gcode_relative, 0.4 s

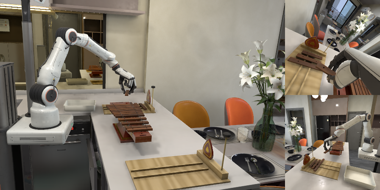R 544 452 174, 4 1 -100, 99 -13 3, 19, tips 22 46 176, 34 86 178, 9 87 177, -14 60 80, -31 59 72. Base. Camera 444 -1319 589, 12 96 -24, 99 -11 5

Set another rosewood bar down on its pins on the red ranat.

G91 G1 X4.2 Y-93.6 Z14.4 A0.3 B0.0 C-12.4 S4.7
